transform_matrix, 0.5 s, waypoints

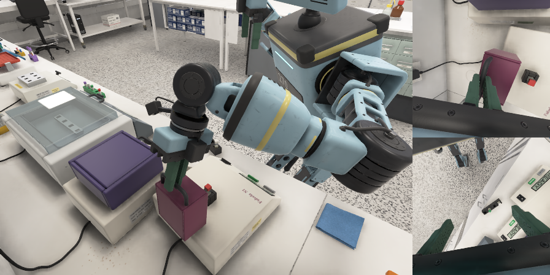R 295 48 392, 0 0 -100, 0 100 0, 110. L 553 471 244, 31 23 -92, -73 -56 -39, 9. Camera 513 783 612, -8 -77 -63, -99 12 -2
right matrix: -1.000 0.000 0.000 0.295 0.000 1.000 0.001 0.048 0.000 0.001 -1.000 0.392; gripper: 0.110
left matrix: 0.604 -0.733 0.313 0.553 -0.797 -0.557 0.233 0.471 0.004 -0.390 -0.921 0.244; gripper: 0.009

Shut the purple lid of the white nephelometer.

right matrix: -1.000 0.000 0.000 0.295 0.000 1.000 0.000 0.048 0.000 0.000 -1.000 0.392
left matrix: 0.604 -0.725 0.331 0.537 -0.797 -0.552 0.245 0.458 0.005 -0.412 -0.911 0.248; gripper: 0.006
